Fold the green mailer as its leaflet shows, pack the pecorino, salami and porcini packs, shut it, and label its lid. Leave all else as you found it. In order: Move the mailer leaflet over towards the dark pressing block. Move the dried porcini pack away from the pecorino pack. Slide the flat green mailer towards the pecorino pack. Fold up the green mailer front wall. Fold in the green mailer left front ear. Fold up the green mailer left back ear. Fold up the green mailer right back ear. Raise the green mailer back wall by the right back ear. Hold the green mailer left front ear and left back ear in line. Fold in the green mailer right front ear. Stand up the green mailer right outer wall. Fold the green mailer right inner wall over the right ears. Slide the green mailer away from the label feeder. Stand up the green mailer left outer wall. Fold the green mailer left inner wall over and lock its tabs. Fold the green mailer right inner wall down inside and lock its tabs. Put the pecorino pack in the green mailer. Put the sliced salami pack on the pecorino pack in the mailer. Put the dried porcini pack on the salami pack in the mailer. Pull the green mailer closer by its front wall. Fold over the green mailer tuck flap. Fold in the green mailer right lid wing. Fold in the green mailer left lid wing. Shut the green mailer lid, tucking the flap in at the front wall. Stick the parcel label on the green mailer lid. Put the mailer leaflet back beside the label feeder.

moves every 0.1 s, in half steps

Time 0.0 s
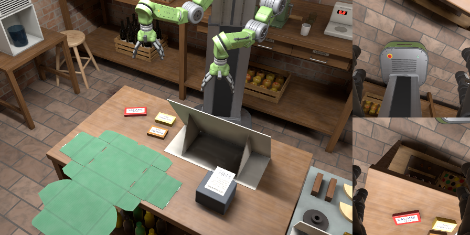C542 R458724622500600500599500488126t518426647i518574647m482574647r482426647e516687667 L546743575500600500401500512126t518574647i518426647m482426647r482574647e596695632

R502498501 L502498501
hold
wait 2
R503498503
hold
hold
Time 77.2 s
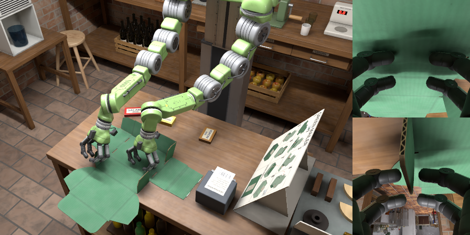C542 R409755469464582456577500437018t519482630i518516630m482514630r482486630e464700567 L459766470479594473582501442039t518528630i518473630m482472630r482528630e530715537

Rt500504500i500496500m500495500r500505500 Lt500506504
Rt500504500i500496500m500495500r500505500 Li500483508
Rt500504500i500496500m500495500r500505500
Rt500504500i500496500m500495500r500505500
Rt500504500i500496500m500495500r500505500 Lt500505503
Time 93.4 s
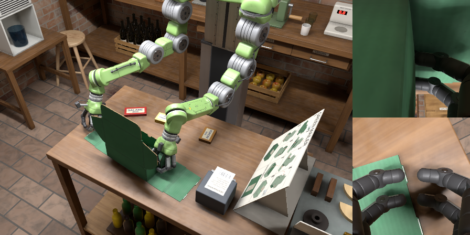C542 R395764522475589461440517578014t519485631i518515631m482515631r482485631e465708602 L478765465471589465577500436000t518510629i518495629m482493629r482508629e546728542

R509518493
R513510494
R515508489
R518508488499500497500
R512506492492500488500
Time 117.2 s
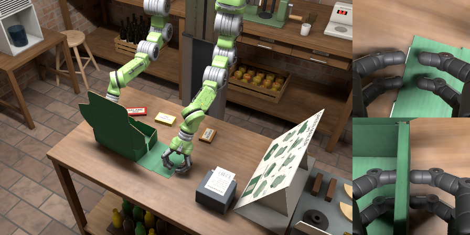C542 R410762518468579448414498551005t519484627i518505627m482504625r482482626e458718622 L493765465467588465408477531013t518515630i518486631m482481631r482514630e539716559

L499502502519500529500m500504500
L499498502520500527500m500505500
L499496502518500526500m500506499
L497492503518500526500m500507498
L496488505518500526500m500509498
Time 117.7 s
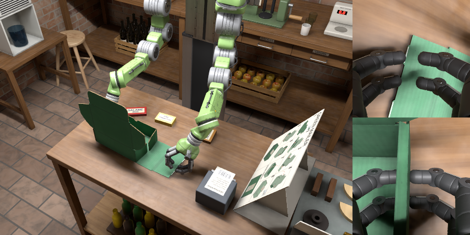C542 R410762518468579448414498551005t519484627i518505627m482504625r482482626e458718622 L493762465447582479416452526013t518515630i518486631m482479633r482514630e544713553

L492480505518498526500m500510497
Rt499510494i500483487m500485489 L486472508516498525500m500512496
L478470513514500520500m500514495
L471470519508500512500m500514495
L465470525m500513497
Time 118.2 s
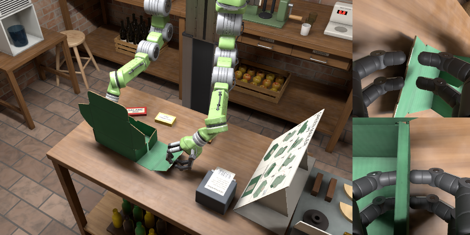C542 R410762518468579448414498551006t518483628i518505627m482504625r482482626e458718622 L491754466433574488426436519013t518515630i518486631m482487627r482514630e546709550

L459472527
L460474525m500501503
L463476524m500497505
L462480526m500494506
L462486526m500493505
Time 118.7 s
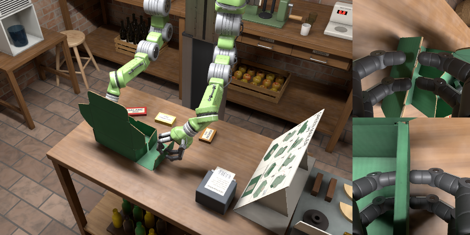C542 R409762518468579448414499551006t517483628i518505627m482504625r482482626e458718622 L481747473433573488426435518013t518515630i518486631m482493628r482514630e543708554

L468496522492508488500m500493504
L479510515475522465500m500493504
L488522510463532445500m500492503
L494528504459534439500m500493503
L499526502466528450500m500496501
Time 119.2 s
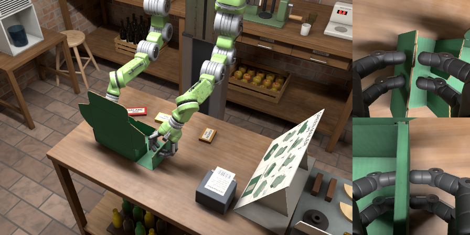C542 R409762518468579448414499551006t517483628i518505627m482504625r482482626e458718622 L477751476458589481416470545013t518515630i518486631m482483633r482514630e535708557

L502526501478518468500
Re502504501 L503520499489510483500m500501499e490516505
Lm500503498
L502502501
hold
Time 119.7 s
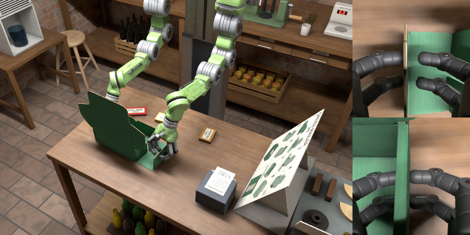C542 R409762518468579448414499551006t517483628i518505627m482504625r482482626e458718622 L478755476470592475418488555014t518515630i518485631m482484632r482514630e532710559

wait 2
Lt500498500m500504499r500498500
Lt500496501m500506500r500496501
hold
Lt500496500m500500499r500495500
Lt500496500r500495500
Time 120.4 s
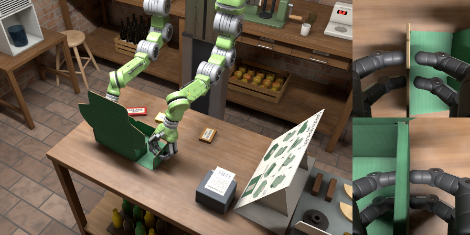C542 R409762518468579448414499551006t517483628i518505627m482504625r482482626e458718622 L478755476470592475418488555010t518511631i518485631m482488631r482511631e532710559

Lt500496500m500498499r500495500
Lt500496500r500495500
Lt500496500
Lt500499498i500504498m500504498r500497497
Lt500495495i500513493m500513493r500490492
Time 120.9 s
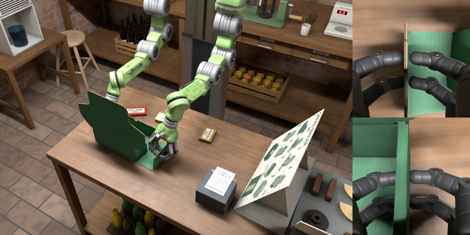C542 R409762518468579448414499551006t517483628i518505627m482504625r482482626e458718622 L478755476470592475417488555004t518505631i518485631m482485630r482504630e532710559

Lt500490490i500521486m500521486r500482485
L500500500502500505500t500487489i500524483m500524483r500478482
L503498499507500509500t500488491
L503490499508500512500
L499480502506502511500
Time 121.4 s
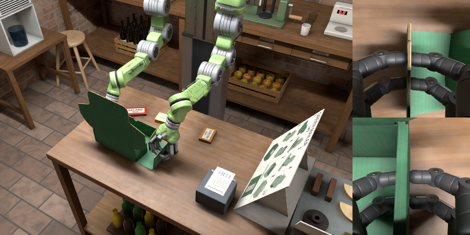C542 R410762518468579448414499551006t517483628i518505627m482504625r482482626e458718622 L479754476465591479418481554000t518503628i518489629m482489629r482503628e534709558

L492468505r500478482
L483456511500500500500
L469448520494500493500
L458446527492500488500
L448450534489500485500
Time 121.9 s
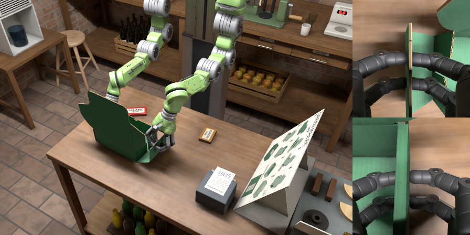C542 R410762518468579448414499551006t517483628i518505626m482504625r482482626e458718622 L474743479468592477418485555000t518503628i518489629m482488629r482503629e531705559

L443458538488500482500
L439470541486500480500
L442480540485500479500
L450490534486500482500
L461496528489500485500
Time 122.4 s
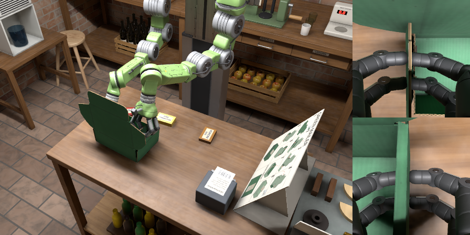C542 R410762518468579448414499551006t517483627i518505626m482504625r482482626e458718622 L460736488485593465417507555000t518503628i518489629m482488629r482503629e520701564

L478496517493500491500
L491496507
hold
hold
L520502488511500517500t500491493i500518488m500519488r500482486
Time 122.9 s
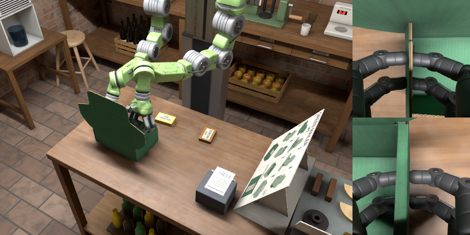C542 R410762518468579448414499551006t517483627i518505626m482504625r482482626e458718622 L458736489490592462418513555000t518503628i518489629m482488629r482503629e517700565

L545504472521500534500t500497498i500507497m500507497r500493496
Re503504499 L570498456531500548500t500501500i500500501m500499500r500499500e571510461
L582492448536502552500t500502500i500499500r500501500e574502452
L593468448518510531500t500502500i500498500m500498500r500502500e560488457
L598452452499518504500t500502499i500498499m500498499r500502499
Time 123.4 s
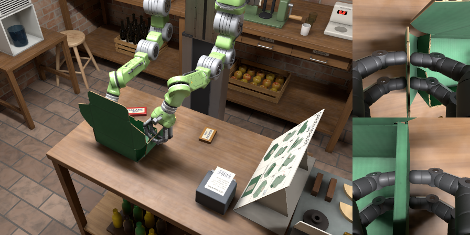C542 R410762518468579448414499551006t517483627i518505626m482504625r482482626e458717622 L475734479458589483422473556002t518505629i518487630m482487629r482505630e533700556

L597486449500520504500t500507500i500494499m500494500r500507499
L587530446512516518500t500514503i500488501m500488501r500515501
Ri500484488m500486490 L550574466520514527500t500518502i500484501m500484501r500520501
L506592496519514529500t500518502i500484503m500484504r500519502
L469580520519514529500i500490501m500490501r500513501
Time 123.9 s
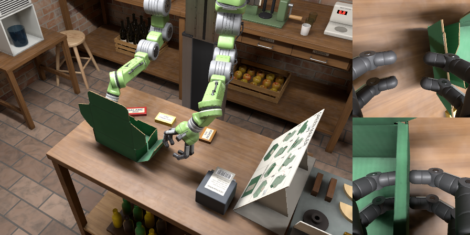C542 R410762518468579448414499551006t517483627i518505626m482504625r482482626e458717622 L491741470444583497435458563030t518521631i518475630m482475630r482520630e543701546

Re503504499 L447550533519512529500i500497500m500497500e497534486
L434512537520514531500i500501499m500501498
L430488544523516535500m500502499
L422482562523516535500
L419492578522516532500
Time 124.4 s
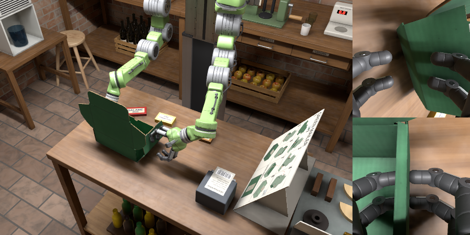C542 R410762518468579448414499551006t517483627i518505626m482504625r482482626e458716622 L473746482423559523463428559044t518530631i518470631m482470630r482529631e540704543

L438490562513510522500t501500500
L461488534505504510500
L473490520500500500500
L477498515497498492500r500501500
L483512511489492483500
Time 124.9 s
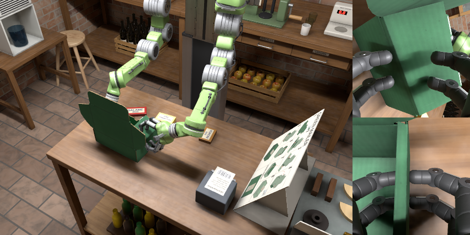C542 R410762518468579448414499551006t517483627i518505626m482504625r482482626e458716622 L462744492419552529471423557044t519530631i518470631m482470630r482529630e537706547

L487524506478484472500
L481516495458474458500r500501501
L473504485442466450500
L481502488453472460500
L493512497476484478500
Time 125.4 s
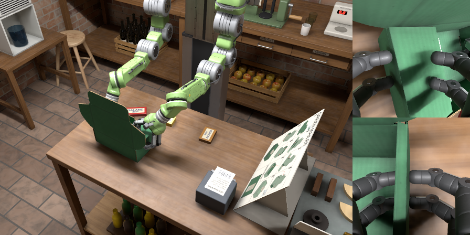C542 R410762518468579448414499551006t517483627i518504626m482504625r482482626e458716622 L457748490438578493439457567044t519530631i518470631m482470630r482531630e533710562

L501522498494494493500r500499501
L501524498501500503500r500499501
L501516498r500498501
hold
Lr500498500
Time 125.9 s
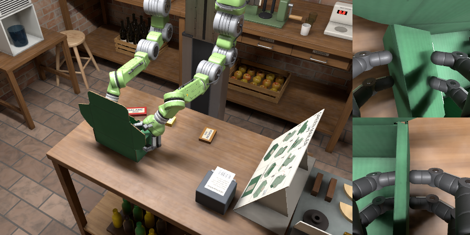C542 R410762518468579448414499551006t517483627i518504626m482504625r482482626e458716622 L457751490442580487435463566044t519530631i518470631m482470630r482531631e532712563

hold
L501506498499502502500t500497500i500503500m500503500r500501500
L497522492497504507500t500494500i500505500m500505500
L494538487495504513500
L497542490487496501500i500505500m500505500
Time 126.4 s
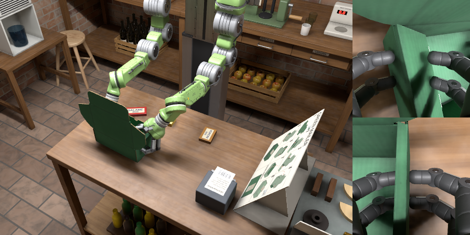C542 R410762518468579448414499551006t517483627i518505626m482504625r482482626e458716622 L457755488438577487438461568036t519525631i518473630m482474630r482533631e533714563

L503534499479486488500i500499500m500505500
L505524504476482480500t500499500i500498500m500505500r500499500
L505518504477480476500t500499500m500505500
L504514501481480478500t500498500i500499500m500505500
Rt501512493i499485489r499514493 L504508500484484481500m500505500
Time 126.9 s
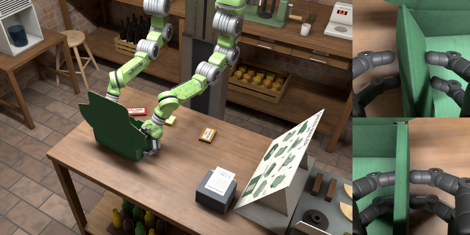C542 R410762518468579448414499551006t517483627i518504626m482504625r482482626e458716622 L458762488455582464423485563034t519523631i518473631m482480630r482533631e532719572

L504506500489488485500t500502500m500500501
L504502500492490488500t500495496i500511495m500509495r500487496
L507500498493492491500t500487492i500522489m500518488r500476490
L507498498491494495500t500482489i500527484m500525482r500469484
L508494497492494499500t499485492i500519490m500522485r500475487
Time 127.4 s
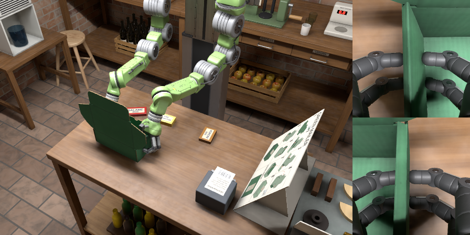C542 R410762518468579448414499550005t518483627i518504626m482504625r482482626e458716622 L460762487467582454418498557015t519517627i518486625m482487628r482522628e531719574

L505490498493496502500t499488495i500516492m500523485r500480490
L499490502493500502500t499490497i500513494m500520487r500488495
L497492503493500502500m500518489r500491497
L497492503493498502500
L497492503493498502500t501492494i500511492m500517487
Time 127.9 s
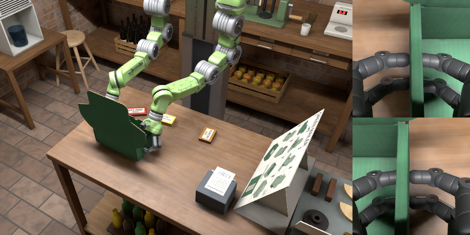C542 R410762518469579447413499550005t518484627i518505626m482504625r482482626e458716622 L461761487468580450416501555005t518513628i518491625m482492627r482514626e532720576

L495494502495498502500i500511491m500517487
Lt500491494
hold
hold
R505510498500506504500t500508496i500488493m500490494r500510496 L494502500495494502500t500495496i500508493m500512491r500497499
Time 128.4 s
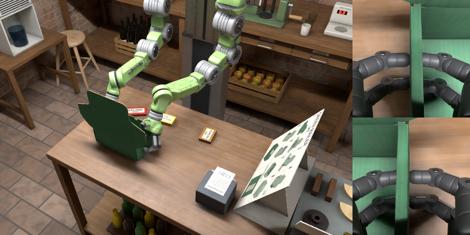C542 R410762518469579447413500550005t518484627i518505626m482504625r482482626e458716622 L461761487468580449416502555005t518513628i518491625m482492627r482514626e532720576

R507504492498510506500t500505497i500491495m500493496r500507498 L491510496492492503500t501497498i500505496m500509494r500500501
R507510492495508507500t500504498i500494496m500494497r500504499 L493516497492492505500t501498498i500502497m500507495r500503502
R508520495495506507500t500503498i500495497m500495498r500501500 L493520502492494503500t500499499i500500499m500505497r500504502
R508528495t500501500m500496499r500500501 L494528504490494503500i500498500m500503498r500504502
R508534495497506507500i500497497m500497499r500499501 L494534504t500491498i500504501m500511496r500491496
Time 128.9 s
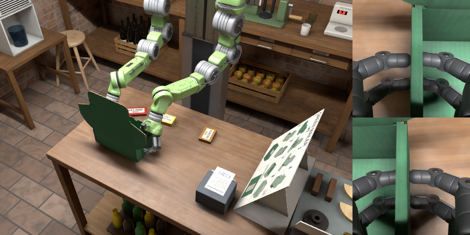C542 R410762517467578447415499552005t518483628i518505627m482505626r482482627e458717622 L461762486467578446415501553007t518514628i518492624m482493627r482518629e532721576

Rm500498499r500498501 L494536504491494501500t500492498i500504501m500510497r500491496
R508534497t500501499i500498498 Lr500492497
Li500503500
Rt500507499i500490498m500491499r500506499
Rt500509498i500488496m500489497r500509497 Lt500492496i500505498m500512494r500493497
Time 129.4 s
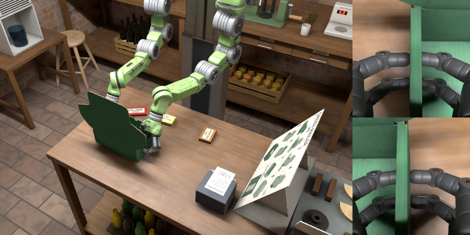C542 R410762517467578447414499552005t518484628i518505628m482505627r482482627e458717621 L461762486467578446415501553005t518513629i518492626m482493628r482514628e532721576

R507536492t500514494i500481489m500482490r500516492 L496538500t500487493i500513493m500519488r500485492
R508538490t500517490i500477483m500478484r500519488 L494540498t500484490i500518489m500524484r500481488
R506540490m500477484 L494542498i500518488m500524483r500481487
hold
Rr500519489 L494544498
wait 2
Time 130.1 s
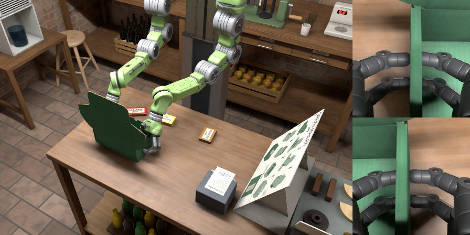C542 R410762517467578447415499552005t518484629i518505628m482505627r482483627e458717621 L461762486467578446415501553005t519513629i518492626m482493628r482514628e531721575

R507546488t501514492i500480487m500481488r500515492 L493548495t500487492i500514492m500520487r500485491
R506550485498508510500t501510496i500485492m500486493r500509496 L494554493492490499500t500490495i500508496m500515492r500490495
R506554485t500508497i500488494m500489495r500506498 L494556493t500493497i500505498m500512495r500494497
R506556485498510510500t500506498i500491496m500491497r500503499 L494558493490490498500t500494497i500503499m500509496r500496498
R506556485500510511500t500505498i500493497m500493498r500501499 Lt500495498i500501500m500508497r500498499
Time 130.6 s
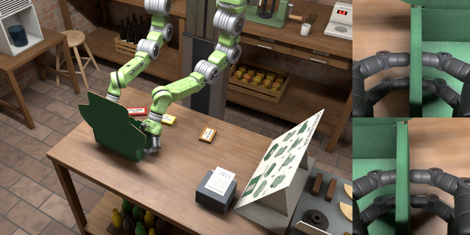C542 R410762517466578447415499552005t519484629i518505628m482504628r482483628e458717620 L461762486468578446415502553005t519513629i518492626m482493628r482514628e531721575

R506556485499510513500t500504499i500494498m500495499r500500501 L493558495490488498500t500496499i500500501m500506498r500499500
Ri500495498r500499500 Lt500497499i500499502m500505499r500501500
Rt500503500i500495499m500496499r500499501 Li500498502
Ri500496499 L494556493m500504499r500501500
Rt500502500m500497500r500499501 L494556493489490500500
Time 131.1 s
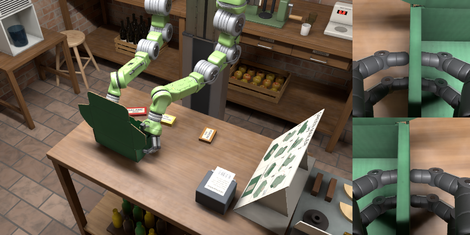C542 R410762517466578447414498551005t519484629i518505629m482504628r482481628e458717620 L460762486469578446415503553007t519513629i518490628m482493629r482515628e530721574

Lt500498500
Ri500497499m500498500 L494554493m500503499
R506548485496512509500t500501500i500499500m500499500 L493548491491490501500t500499500m500501500
R505540482497510507500t500499500i500501500m500500499 L492542488492492503500t500501500m500499500
R503532482495510507500t500498500i500501500m500501499r500499499 L492532488i500498500m500499500r500501500
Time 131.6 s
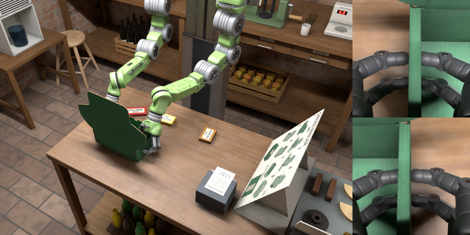C542 R410762517468579447414499551007t519483629i518507629m482506629r482481629e457716620 L460762485468578446415502553008t519514629i518490628m482491629r482516628e530721574

R502524484495510509500i500501500m500501500r500498500 L494526489492494503500t500502500m500499500
R503516486495508509500t500499500m500501500r500499500 L495518492r500500499
R502508490498506506500 L498508495494498504500r500498500
R503490493504504500500i500500499m500499499 L497492497502500501500r500497500
R501470492510504495500 L497472497512500496500m500501499
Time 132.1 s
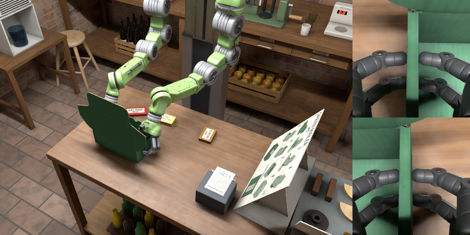C542 R410761514470580449414501551011t519481630i518508630m482508629r482479629e457716619 L460761484469580449415500553012t519515629i518488628m482489630r482514628e530720574

R500448494519504490500t500500499i500499499r500501499 L497448497519498490500
R503438503525504486500m500498498 L500436504523498485500
R513436516525502486500 L507438520525500484500m500503498
R525446525524500488500i500498499m500497498e491464469 L511446532525500486500
R526462521520500488500r500502499e493478474 L509460531520500488500e491470490
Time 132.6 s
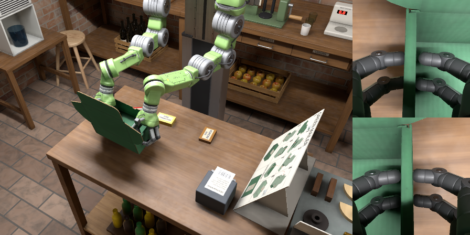C542 R413747518479592467414500552012t519481629i518509629m482509629r482479629e454703610 L461747487480592466415500552013t519516629i518487629m482487630r482513628e524706566

R521474512514502491500e494480476 L501472524514500491500m500505497
R514488503508502495500m500495497 L497486514510502495500
Rt500502500i500496498 Li500503499m500508496
Ri500494498m500493496 Li500504498m500510495
Ri500494497m500492495 L495498507500500500500i500505498
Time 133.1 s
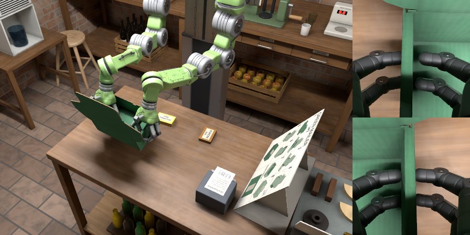C542 R414745519482594472415500552012t519483629i518511630m482511630r482480628e453701607 L462745489483594472415500553015t519516629i518485629m482486631r482513628e522702564

Ri500493497 Lm500511494
Rm500491494 Li500505498m500512494
Ri500492496m500490494 Li500506498m500512493
R507500498t500501501 L493500506499500502500m500513493
R508500501492500503500m500489494 L495502509493500506500i500506497m500513492
R507504503484500509500i500491496 L494504510488500510500m500513492
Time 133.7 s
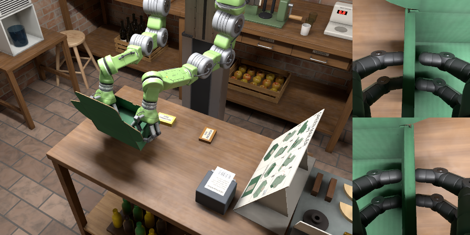C542 R413745519482594470415500552011t519483630i518510630m482510630r482480628e453701609 L462745489482593469415500552013t519516629i518487629m482488630r482513628e523704566

R503518493480500512500i500491495m500488493 L489516502482500512500m500513492
R495532481478500513500r500501500 L480532490480500514500m500513492
R496546481477500515500i500491495m500488492 L482546491477502515500
R504548491475500516500m500487492r500500501 L487548499476502517500m500514492
R511542498477500515500t500500499i500491494 L493542508477500515500
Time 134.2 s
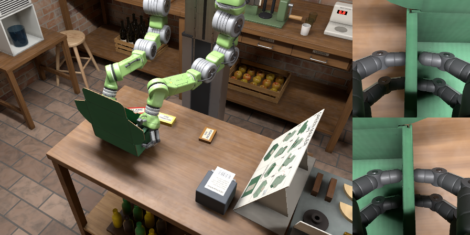C542 R411754517471584454415500553009t519483630i518509630m482509630r482481628e457713617 L460754486472584453415500552011t519516629i518488628m482489629r482513628e529715573

R513534501480498512500m500487491r500499500 L496534511480500512500
R511528498484498507500 L494528510488500510500i500503499
R510522497490500505500 L493522508493500508500m500514491
R510514495494502504500i500491495m500487491 L492516505494500504500
R511510494 L492512505i500503499
